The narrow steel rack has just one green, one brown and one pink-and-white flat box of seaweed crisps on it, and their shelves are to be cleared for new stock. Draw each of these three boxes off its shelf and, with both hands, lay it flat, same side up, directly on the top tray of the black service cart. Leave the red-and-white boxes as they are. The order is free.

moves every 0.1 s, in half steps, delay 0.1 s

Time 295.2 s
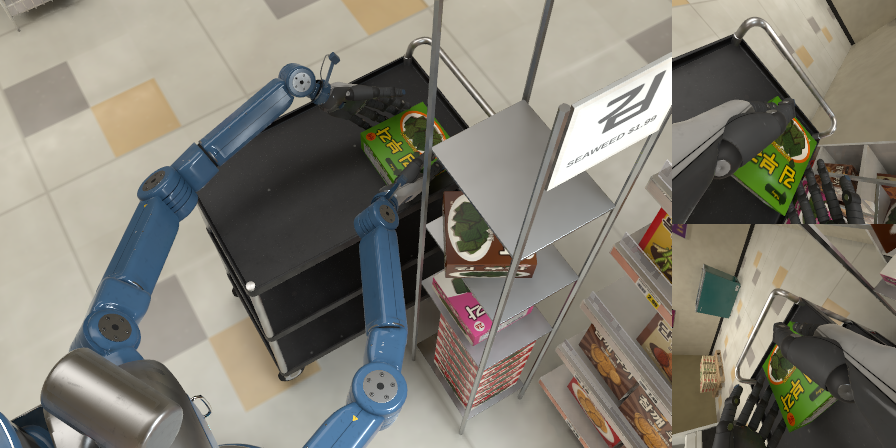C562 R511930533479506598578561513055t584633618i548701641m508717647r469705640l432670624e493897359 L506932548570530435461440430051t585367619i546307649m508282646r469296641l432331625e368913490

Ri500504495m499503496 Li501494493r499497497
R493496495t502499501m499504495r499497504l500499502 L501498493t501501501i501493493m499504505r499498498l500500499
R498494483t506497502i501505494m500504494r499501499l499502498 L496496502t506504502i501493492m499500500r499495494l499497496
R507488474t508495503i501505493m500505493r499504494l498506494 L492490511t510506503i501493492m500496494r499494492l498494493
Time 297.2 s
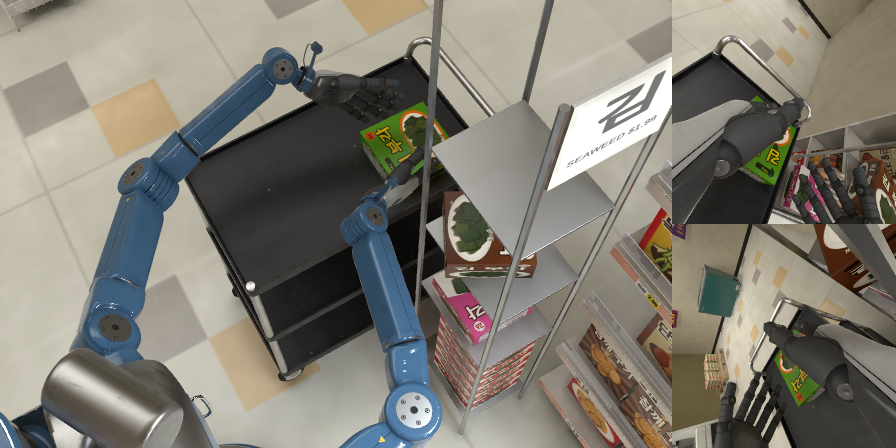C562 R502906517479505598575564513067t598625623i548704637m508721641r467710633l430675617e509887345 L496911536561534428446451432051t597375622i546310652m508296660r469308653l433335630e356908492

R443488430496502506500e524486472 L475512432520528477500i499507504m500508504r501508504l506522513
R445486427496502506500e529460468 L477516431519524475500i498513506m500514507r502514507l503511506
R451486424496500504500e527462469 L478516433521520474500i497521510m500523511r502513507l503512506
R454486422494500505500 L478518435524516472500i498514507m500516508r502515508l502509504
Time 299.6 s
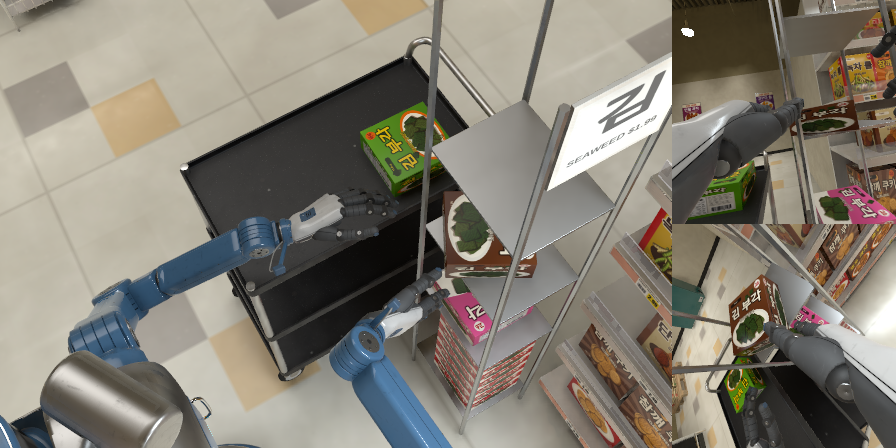C562 R504892428485525596573568494067t598625623i548704637m508721641r467710633l430675617e538869274 L492933468580560494445569453015t597375623i541344670m508334680r474344672l442368648e330970440

R555486432496498496500e495482409 L519470435508504538500
R553488431496498496500 L517468440502508539500e597460581
R552488429496498496500 L518466446497514539500e600442588
R554482428497498495500 L520460447496518538500
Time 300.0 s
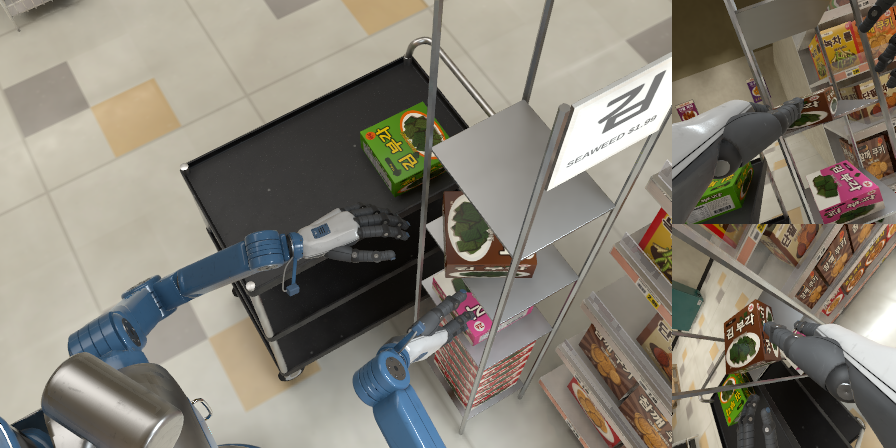C562 R516890414485528595575566492067t598625623i548704637m508721641r467710633l430675617e537866255 L495930455562578499429556457015t597375623i541344670m508334680r474344672l442368648e349970447

R549488428496500496500 L525466443499522534500
R542486432496500496500 L532468439502524530500
R531488442496500496500 L534478438510522520500
R525490452 L532486444516516510500
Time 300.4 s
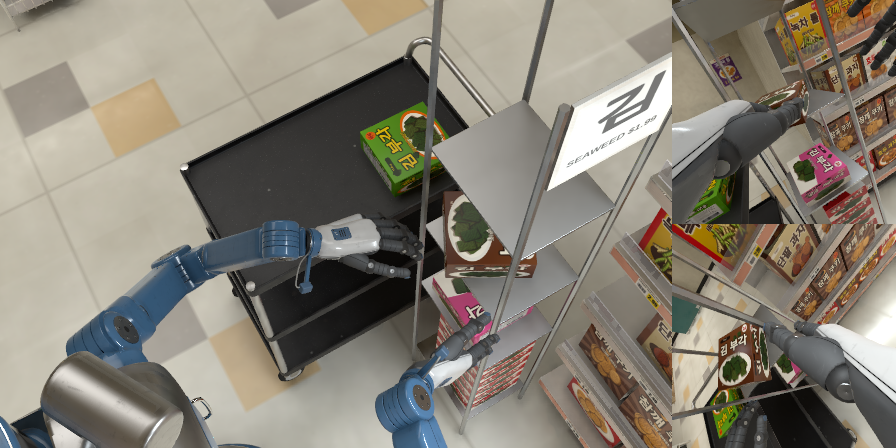C562 R527888399485531594577563491067t598625623i548704637m508721641r467710633l430675617e533865238 L499924443541591492413537468015t597375623i541344670m508334680r474344672l442368648e370956462

R512494471499500498500 L520494463511510504500
L506496486
hold
hold
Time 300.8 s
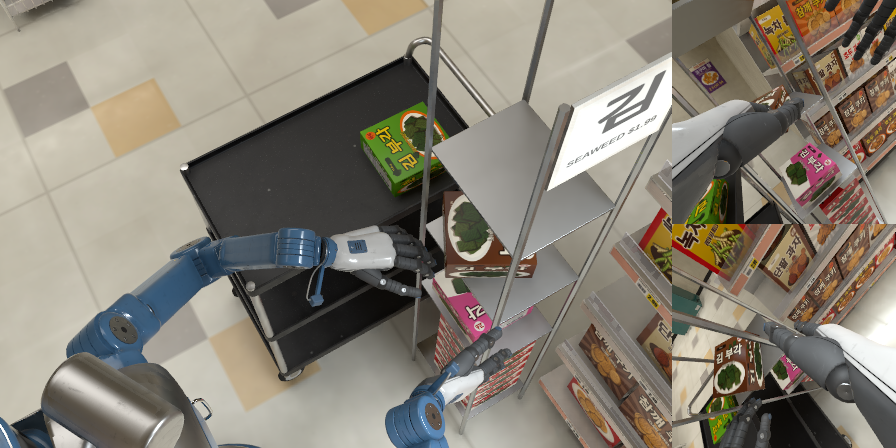C562 R530887392486533593578562490067t598625623i548704637m508721641r467710633l430675617e531865231 L504922435535593497409534477015t597375623i542344670m508334680r474344672l442368648e380952463

L498498501499500498500
hold
hold
hold
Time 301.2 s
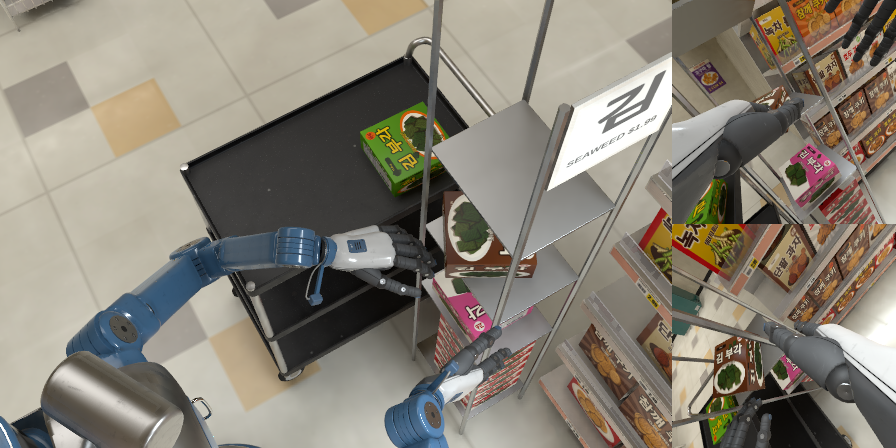C562 R530887393486533593578562490067t598625623i548704637m508721641r467710633l430675617e531865231 L504923435536593496409534477015t597375623i542344670m508334680r474344672l442368648e380953463

hold
hold
Le491480522
Le478458545
Le471444555
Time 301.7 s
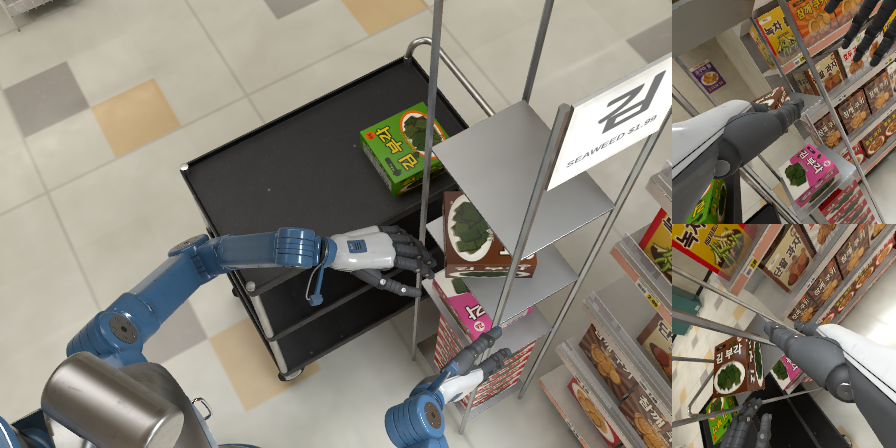C562 R530887393486533593578562490067t598625623i548704637m508721641r467710633l430675617e531865231 L504923435536593496409534477015t597375623i542344670m508334680r474344672l442368648e379952465

Le472442552
R497498499 Le473442549
Le476442546
Le476440541
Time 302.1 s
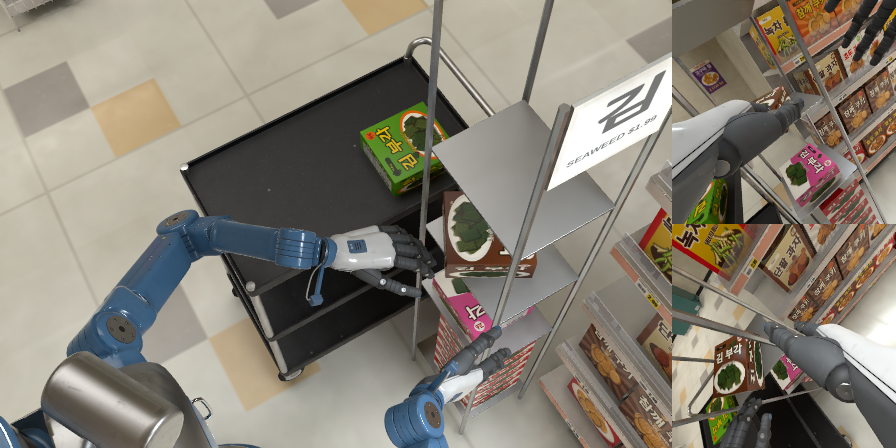C562 R530887393486533593578562490067t598625623i548704637m508721641r467710633l430675617e531865231 L504923435536593496409534477015t597375623i542344670m508334680r474344672l442368648e374940476

Le479440538
Le479440535
L497496499499500498500e483442533
L498496501e484442530
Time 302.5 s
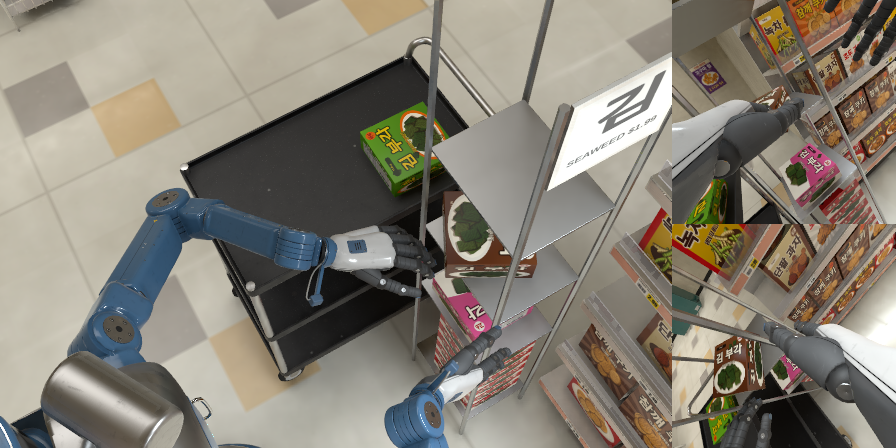C562 R530887393486533593578562490067t598625623i548704637m508721641r467710633l430675617e531865231 L504923435536593496409534477015t597375623i542344670m508334680r474344672l442368648e369927484

Le486448525
hold
hold
hold
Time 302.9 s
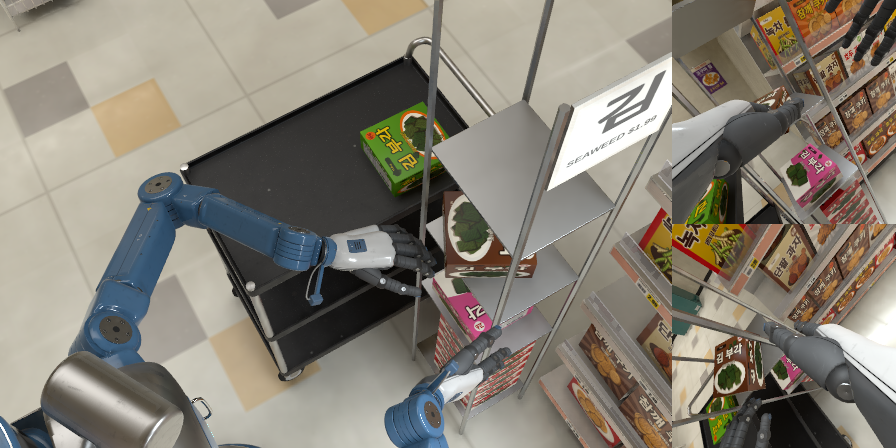C562 R530887393486533593578562490067t598625623i548704637m508721641r467710633l430675617e531865231 L504923435536593496409534477015t597375623i542344670m508334680r474344672l442368648e366917489

hold
L513496487
L529496474500502500500
L546496466e567512486
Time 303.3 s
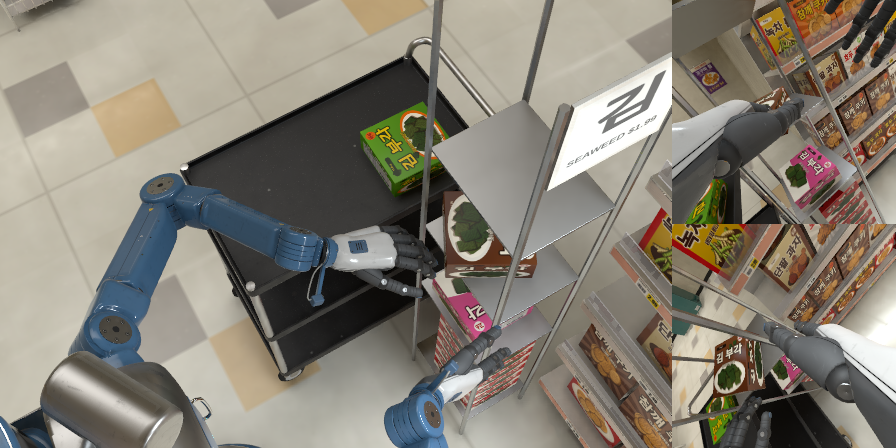C562 R530887393486533593578561490067t598625623i548704637m508721641r467710633l430675617e531865231 L506922434536593495409534477015t597375623i542344670m508334680r474344672l442368648e368917488

L552496465500502500500
L554496464
L552498465502504499500m500499499
L553498467
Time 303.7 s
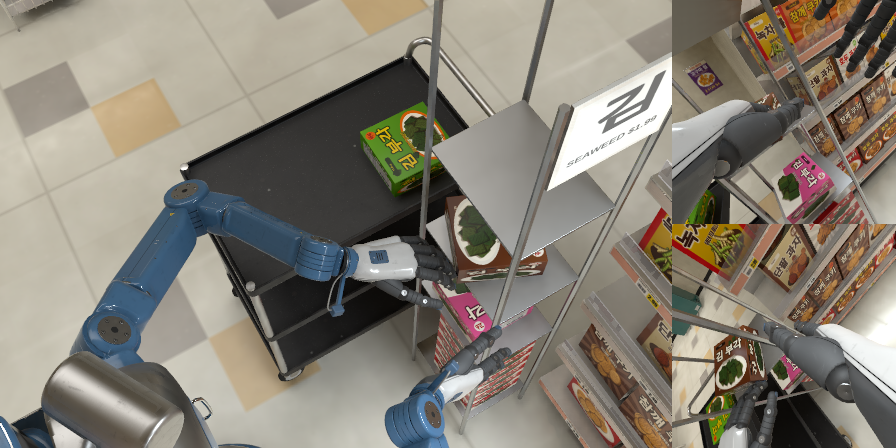C562 R530887393486533593578562490067t598625623i548704637m508721641r467710633l430675617e531865231 L517922427535593495408534479014t597375623i542344670m508335681r474344672l442368648e382920485

L555496470501502497500
L556498474m500498499
R497498499 L555498477
L549496482m500498499
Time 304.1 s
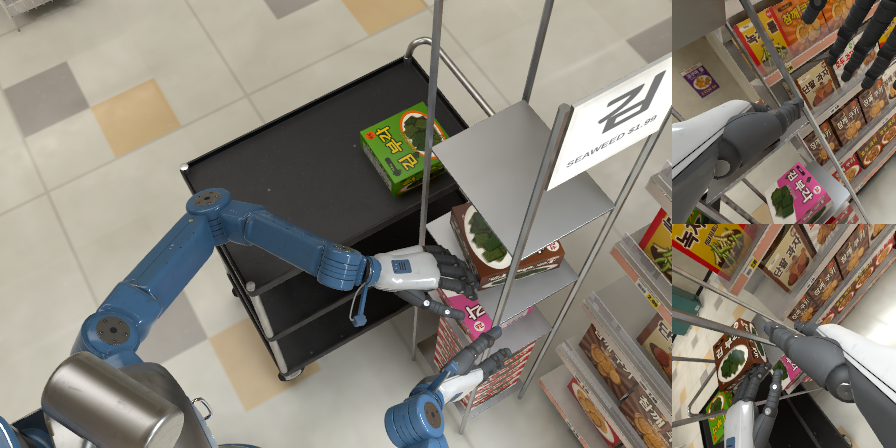C562 R530887393486533593578562490067t598625623i548704637m508721641r467710633l430675617e531865231 L529922421535593495408534480014t597375623i542344670m508335680r474344672l442368648e395922480

L538494486
L508488489m500497499
L480476492500500496500m500498500
L469454505502496490500m500500501e485486514
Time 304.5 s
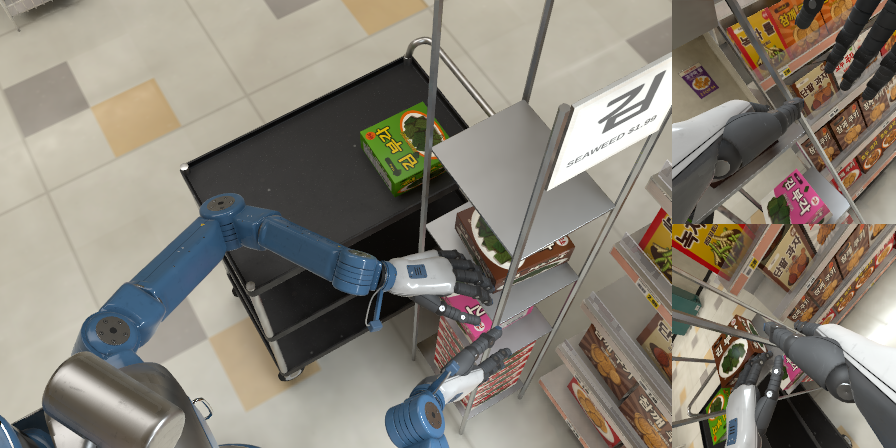C562 R530887393486533593578562490067t598625623i548704637m508721641r467710633l430675617e531865231 L534921418536593495408534480015t597375623i542344670m508333679r474344672l442368648e403922477

L476440519504492487500
L508440543505488488500
L544454561504486491500m500501500
L573474571502486495500
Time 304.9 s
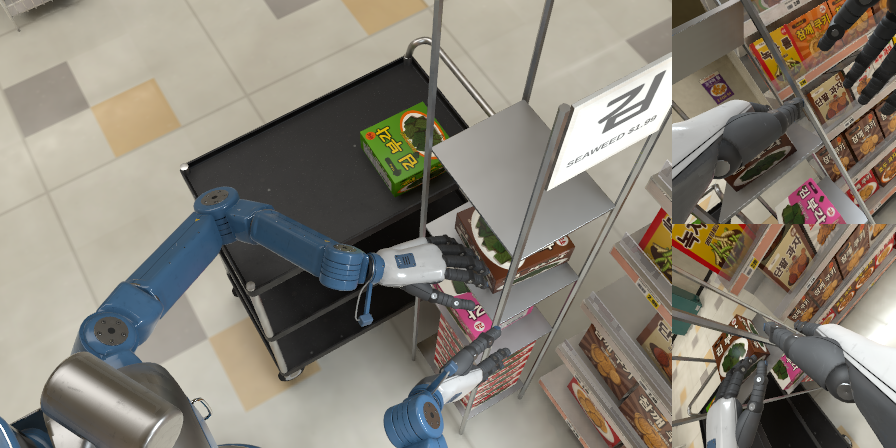C562 R530887393486533593578561490067t598625623i548704637m508721641r467710633l430675617e531865231 L534910424544590500413542475015t597376623i542344670m508334680r474344672l442368648e401919479

L584490570502488495500
L590498567503488496500e545490482
L590500562503488496500e549488478
L590500560503488496500e554488473
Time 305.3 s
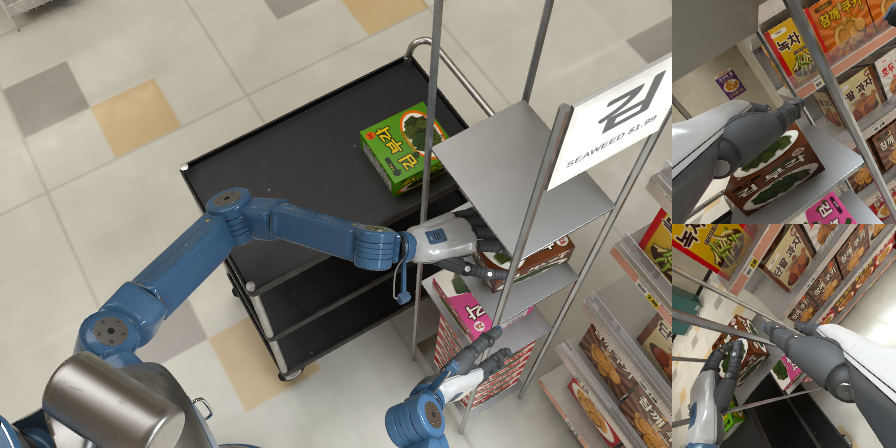C562 R530887393486533593578562490067t598625623i548704637m508721641r467710633l430675617e531865231 L552908439544590505416543469015t597376623i542344670m508335680r474344672l442368648e409916477

L592502559503486496500e558490469
L594502558504486494500e563488464
L594500558504486494500e563486461
L593498556504486496500e565484456
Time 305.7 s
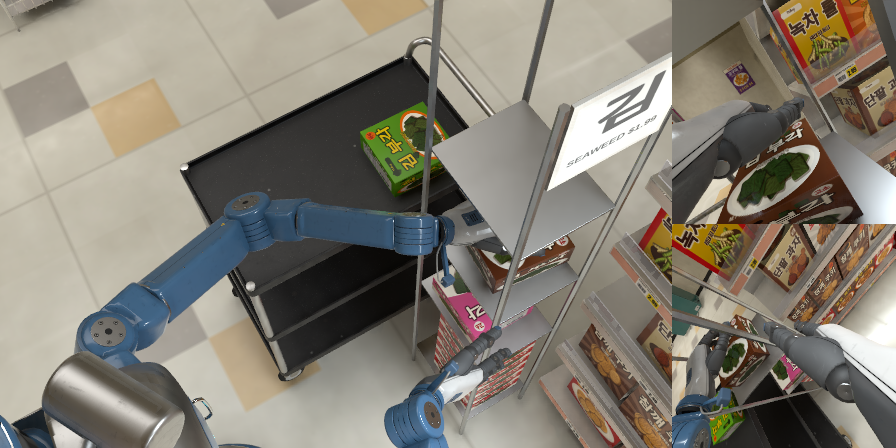C562 R530887393486533593578562490067t598625623i548704637m508721641r467710633l430675617e531865231 L572909452544589509419544462015t597376623i542344670m508334680r474344672l442368648e421912471

L590498555504488496500e567478455
L581498549505488493500e561478456
L566498543505490493500e550478461
L537498524
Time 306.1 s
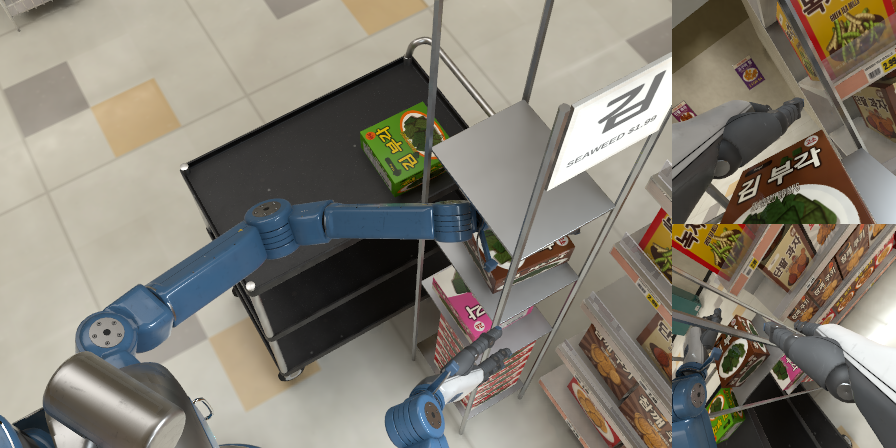C562 R530887393486533593578562490067t598625623i548704637m508721641r467710633l430675617e531865231 L590909463543589514422545456015t597376623i542344670m508334680r474344672l442368648e434906463

L512498510
hold
L496498500501498497500
hold
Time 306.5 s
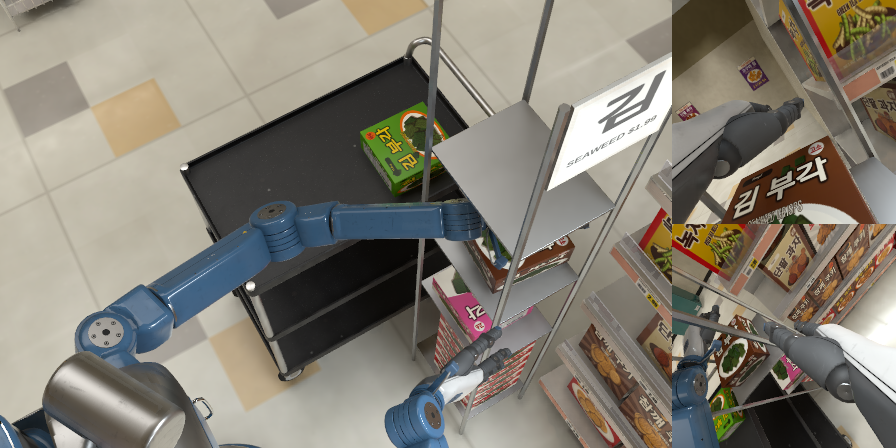C562 R530887393486533593578562490067t598625623i548704637m508721641r467710633l430675617e531865231 L594909465544588516423546456015t597376623i542344670m508334680r474344672l442368648e437905460

hold
hold
hold
L496496502
L495496503
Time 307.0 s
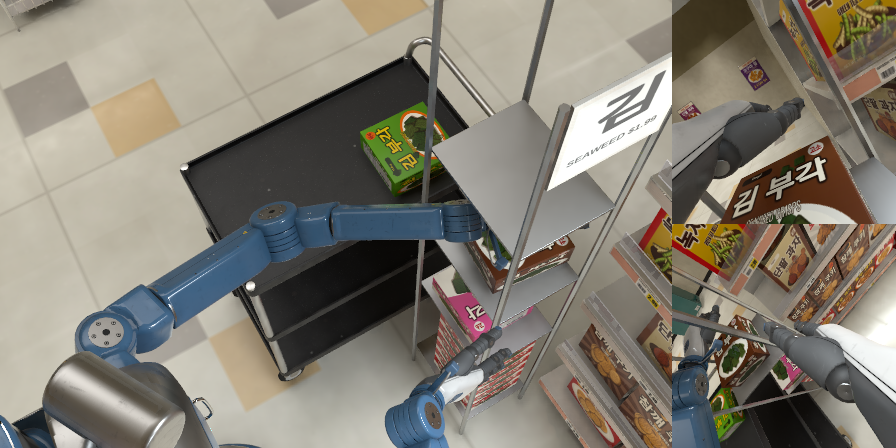C562 R530887393486533593578562490067t598625623i548704637m508721641r467710633l430675617e531865231 L594909465545588516424547455015t597376623i542344670m508334680r474344672l442368648e437905460

L495496503
hold
hold
L501512502489496510500
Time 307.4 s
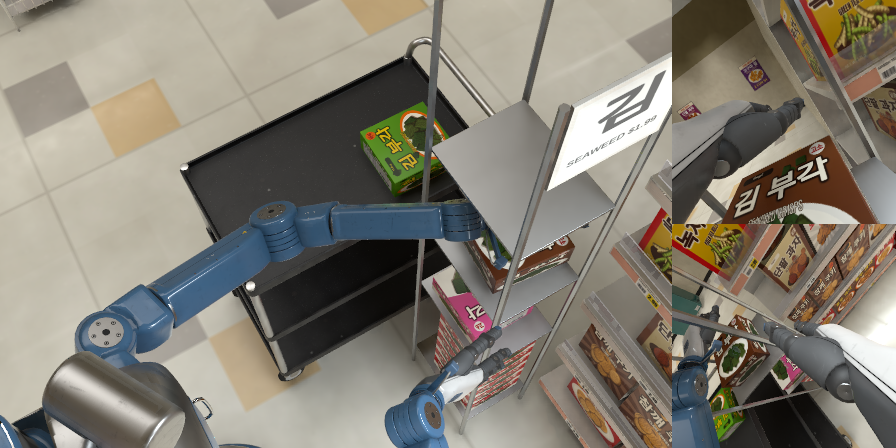C562 R530887393486533593578562490067t598625623i548704637m508721641r467710633l430675617e531865231 L594909466545588516424547455015t597376623i542344670m508334680r474344672l442368648e437905460

L504528500477494521500
L503536496471494526500
L495532494474496524500
L485518487484502517500
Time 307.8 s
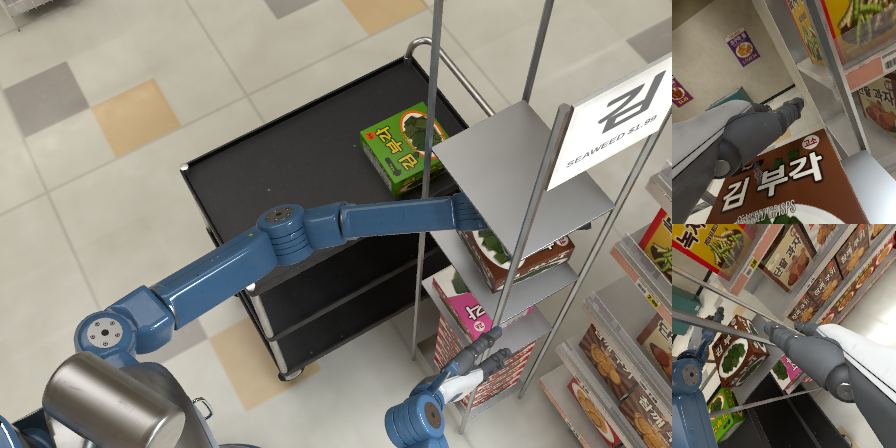C562 R530887393486533593578562490067t598625623i548704637m508721641r467710633l430675617e531865231 L594916464531595502420527447015t597376623i542344670m508334680r474344672l442368648e442901456

L473504478493510508500
L461496468499518503500
L453498463500522500500
L444498461500524500500l500500501
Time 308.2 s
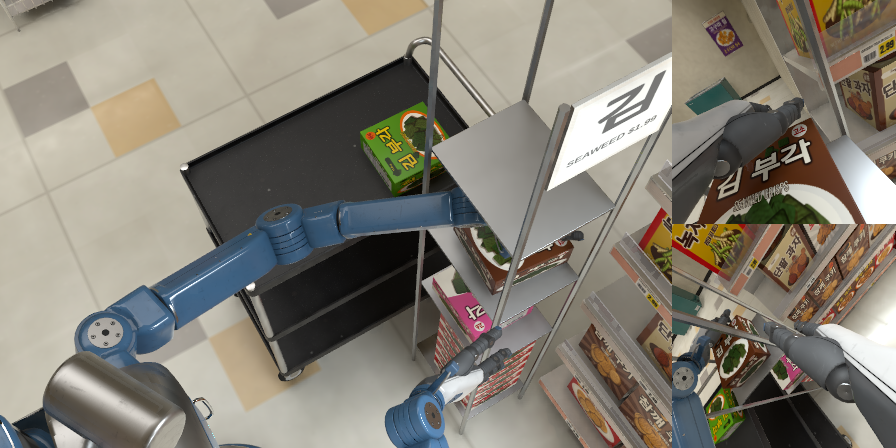C562 R530887393486533593578562490067t598625623i548704637m508721641r467710633l430675617e531865231 L588918459525597496414520453015t597376623i542344670m508334680r474344672l442367648e442902457

L439500463498524501500e460522531
L436500465496520502500
L433500469496516502500l500502501
L428500473496512502500l500503501
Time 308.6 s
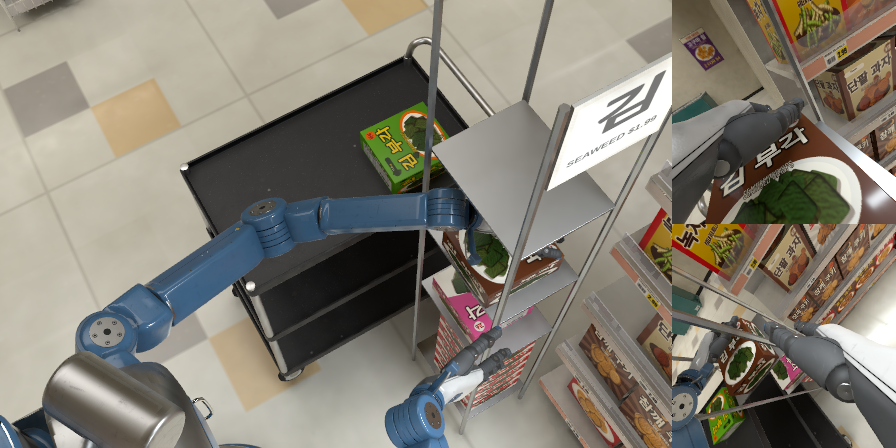C562 R530887393486533593578562490067t598625623i548704637m508721641r467710633l430675617e531865231 L576918451525596492408521466015t597376623i542344670m508334680r474344672l441366648e432907464

L428500480497510504500
L429500488497506504500i500501500
L433500496497504504500
L443500497l500499500
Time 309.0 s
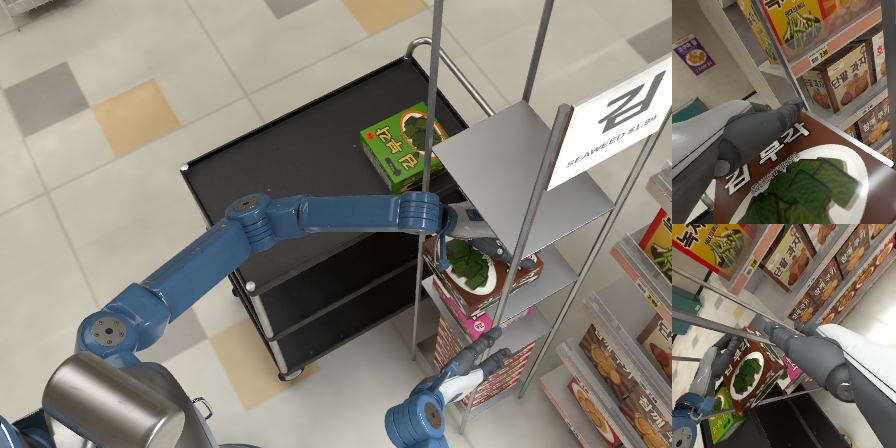C562 R530887393486533593578562490067t598625623i548704637m508721641r467710633l430675617e531865231 L562918447525596491406521472015t597376623i542343670m508334680r474344672l441368649e422913470

L455498500
L474498502
Li500502500
hold
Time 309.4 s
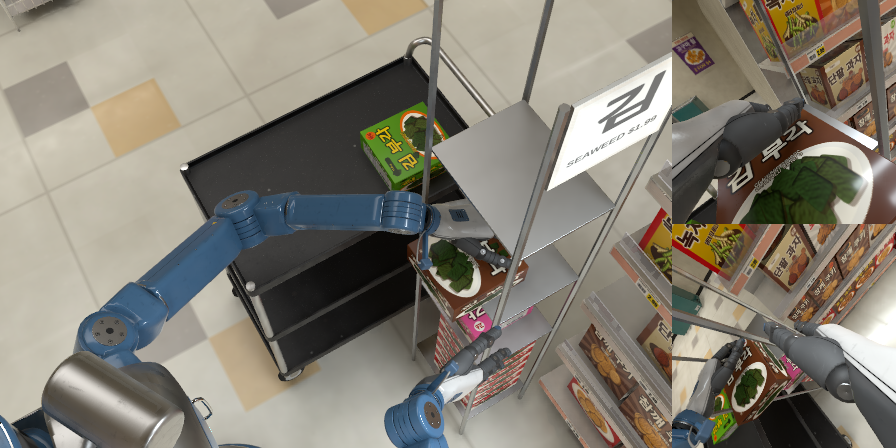C562 R530887393486533593578562490067t598625623i548704637m508721641r467710633l430675617e531865231 L554918447524597490406520472015t597376623i542344670m508334680r474344672l441367649e415915474

L499498498500502500500
L497498499e503496501
L496498500500500500500e503496501
Le504500498
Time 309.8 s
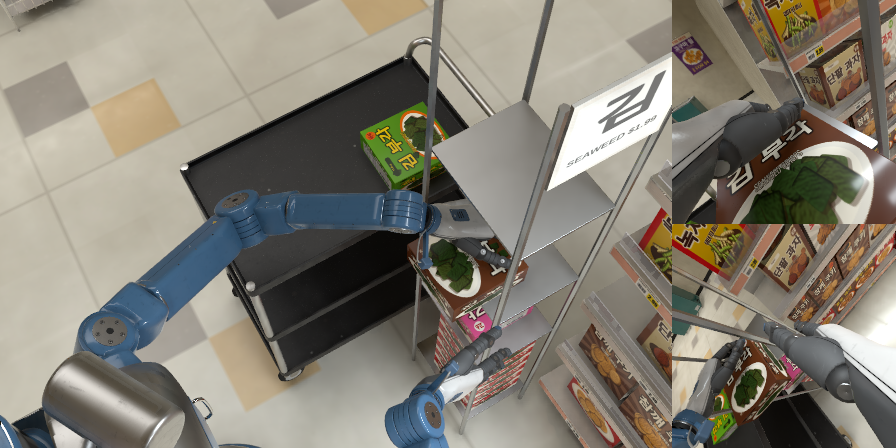C562 R530887393486533593578562490067t598625623i548704637m508721641r467710633l430675617e531865231 L554918447523597490406520473015t597376623i542345669m508334680r474344672l441367649e415914474

hold
hold
hold
Le512520483
Li499500501e520540468
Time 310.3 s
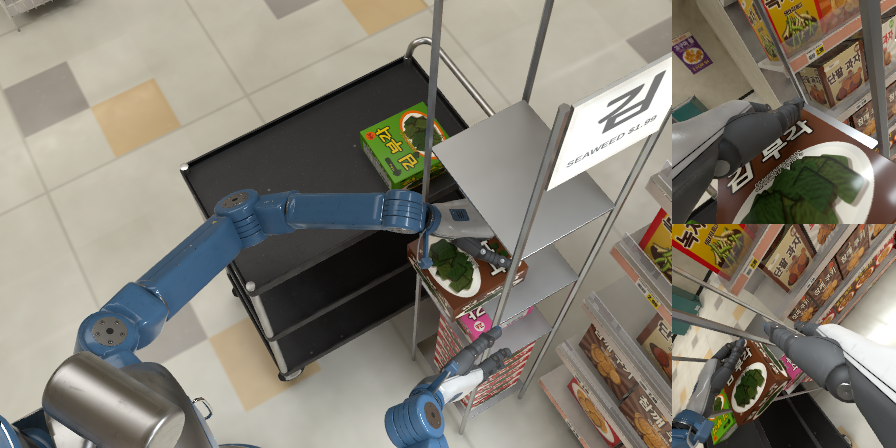C562 R530887393486533593578562490067t598625623i548704637m508721641r467710633l430675617e531865231 L554918447523597490406520473015t597376623i542345669m508334680r474344672l441367649e415914474

L498500496e526550458
Le528552453
Le529550450
Li501501500e530544449
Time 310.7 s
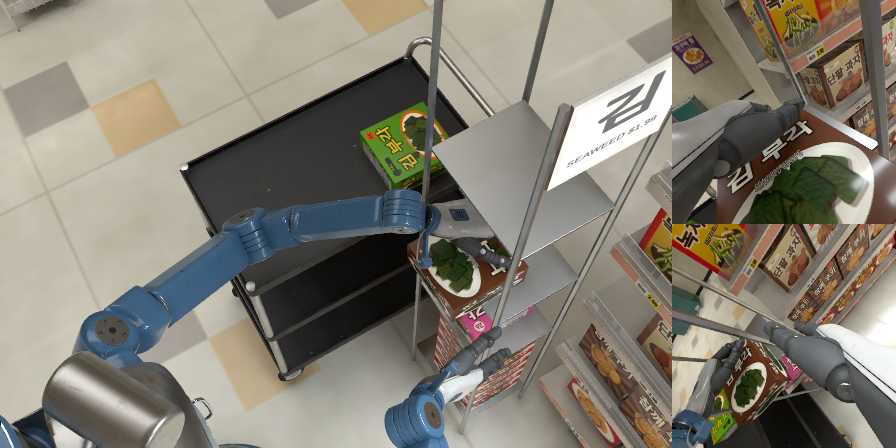C562 R530887393486533593578562490067t598625623i548704637m508721641r467710633l430675617e531865231 L554918447524597489406520472015t597376623i541344670m508334680r474344672l441367649e418923467

Le523530462
hold
hold
hold
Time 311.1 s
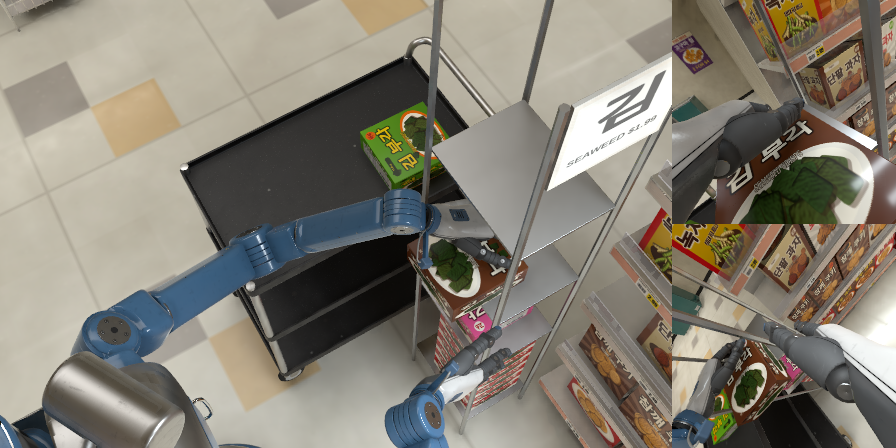C562 R530887393486533593578562490067t598625623i548704637m508721641r467710633l430675617e531865231 L554918447524597489406520472015t597376623i541344670m508334680r474344672l441367649e422930460

Le501490506
Le489472528
Le481456543
L496496502e479448547
